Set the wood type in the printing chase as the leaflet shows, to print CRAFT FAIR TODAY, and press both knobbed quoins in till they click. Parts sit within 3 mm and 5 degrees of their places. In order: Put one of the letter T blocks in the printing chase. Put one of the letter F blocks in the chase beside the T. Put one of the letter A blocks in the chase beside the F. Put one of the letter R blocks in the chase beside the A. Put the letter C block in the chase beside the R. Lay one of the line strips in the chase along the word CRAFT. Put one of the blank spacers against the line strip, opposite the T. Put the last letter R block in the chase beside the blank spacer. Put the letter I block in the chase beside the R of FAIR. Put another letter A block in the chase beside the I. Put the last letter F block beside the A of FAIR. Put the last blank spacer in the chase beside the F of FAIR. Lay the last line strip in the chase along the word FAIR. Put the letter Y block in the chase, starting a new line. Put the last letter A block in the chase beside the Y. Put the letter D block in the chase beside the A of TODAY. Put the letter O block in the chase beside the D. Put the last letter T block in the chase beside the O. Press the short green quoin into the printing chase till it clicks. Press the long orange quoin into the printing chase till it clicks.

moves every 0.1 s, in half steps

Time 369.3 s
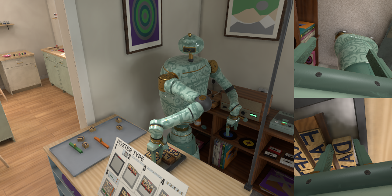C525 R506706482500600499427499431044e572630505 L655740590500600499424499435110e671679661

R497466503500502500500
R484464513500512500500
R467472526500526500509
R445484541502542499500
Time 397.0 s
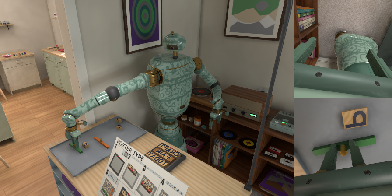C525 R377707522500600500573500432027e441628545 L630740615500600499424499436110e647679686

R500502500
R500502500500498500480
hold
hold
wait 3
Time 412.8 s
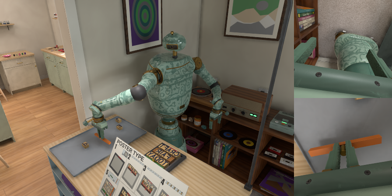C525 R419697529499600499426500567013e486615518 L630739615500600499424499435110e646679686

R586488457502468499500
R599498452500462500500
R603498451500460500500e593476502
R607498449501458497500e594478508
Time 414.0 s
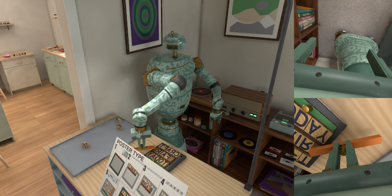C525 R487696495500600500402500482013e543607529 L630740615500600499424499436110e646679686

R604498448500458500500e544500530
R606498448499460498500e539504528
R606498448497460499500e530508521
R602504449498460501500e527514519
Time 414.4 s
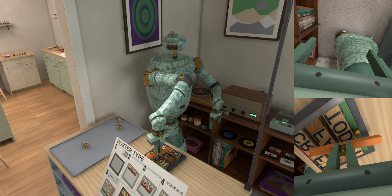C525 R511696483500600500412500452013e551608535 L630740615500600499424499435110e646679686

R597506451500462500500e518518512
R580506462499470498500e507516502
R554504474499478498500
R528500485497488499500
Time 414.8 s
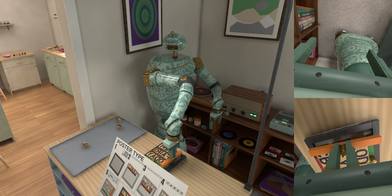C525 R528697475499600500426500433013e554612536 L630740615500600499424499435110e646679686

R512500493499496498500
hold
R500498500500500500500
R498498501
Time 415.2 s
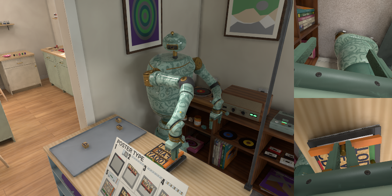C525 R530698474500600500427500431013e554613536 L630740615500600499424499435110e646679686

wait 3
R498498501
hold
hold
R500514504
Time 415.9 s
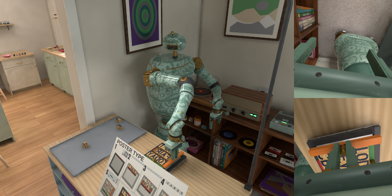C525 R530698474500600500427500431013e554613536 L630740615500600499424499435110e646679686

R502528506
R500526504
R497516503
R493510509
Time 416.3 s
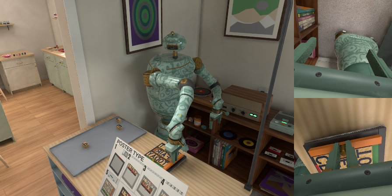C525 R529703475500600500427500431013e554616536 L630740615500600499424499435110e646679686

R490504513
R492500507
R495500504
R497504503
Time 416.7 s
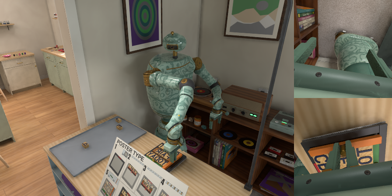C525 R528704476500600499427500431013e554616536 L630740615500600499424499435110e646679686

R501506502
R500510500
R502512499
hold
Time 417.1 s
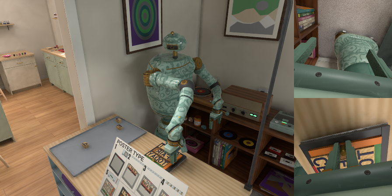C525 R528706476500600500427500431013e554617536 L630740615500600499424499435110e646679686

hold
hold
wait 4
R500504500
R500512500
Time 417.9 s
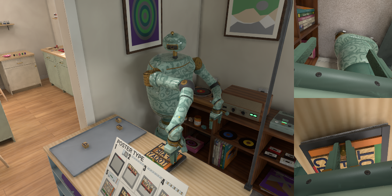C525 R528706476500600500427500431013e554618536 L630740615500600499424499435110e646679686

R500514500
R500518500
R500522500
hold
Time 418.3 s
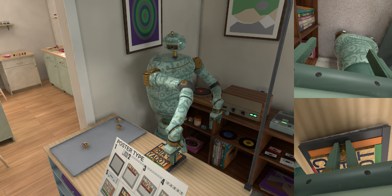C525 R528707476500600499427500431013e554619535 L630739616500600499424499436110e646679686

hold
R501508502
R501496502
R501494502
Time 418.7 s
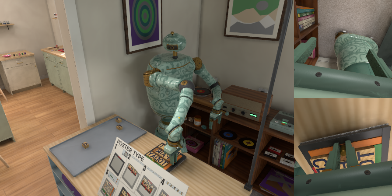C525 R528707476500600500427500431013e554618536 L630740615500600499424499435110e646680686

hold
hold
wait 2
R503496501500500500511
hold
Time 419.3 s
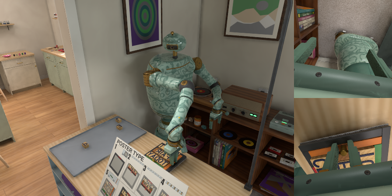C525 R529706476500600500428500431024e554618536 L630739615500600499424499435110e646679686

R501498502
hold
hold
hold
hold
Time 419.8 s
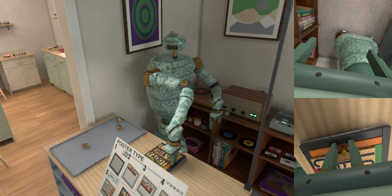C525 R529706476500600500427500431024e554618536 L630740615500600499424499435110e646679686

R498476501
R497452503e502464506
R488440513e503446512
R475438525500500500540
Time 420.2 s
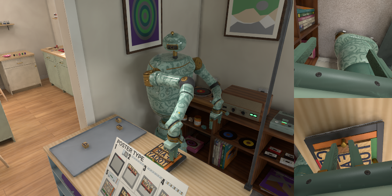C525 R528698477500600499427500431024e555611537 L630740615500600499424499435110e646679686

R461446539500500500540
R451454551500500500540
R444448559503500501540
R441440562503500501535
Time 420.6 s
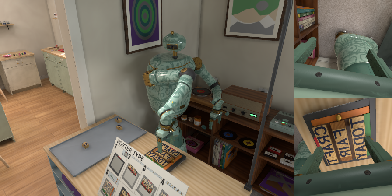C525 R518686487500600499427500431104e556600541 L630740615500600499424499435110e646679686

R441444562e488438520
R442452559e483440517
R452468547
R466484535
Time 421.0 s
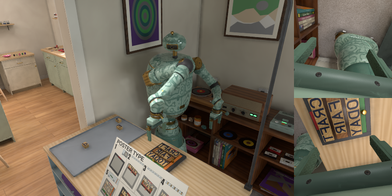C525 R506676499501600499427500431110e552588545 L630740615500600499424499435110e646679686

R480494521
R490498508
R496500501
hold
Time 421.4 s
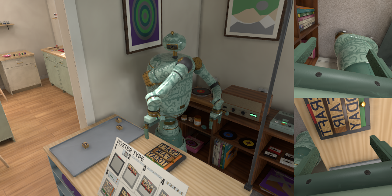C525 R503676502500600500427500431110e552586545 L630740615500600499424499435110e646679686

hold
hold
hold
hold
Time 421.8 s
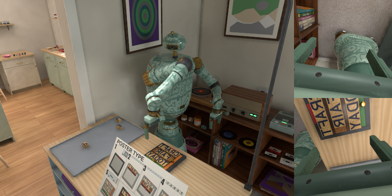C525 R503676502500600500427500431110e552587545 L630740615500600499424499435110e646679686

hold
hold
hold
hold
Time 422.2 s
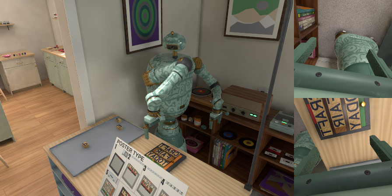C525 R504676502500600500427500431110e552587545 L630740615500600499424499435110e646679686

done
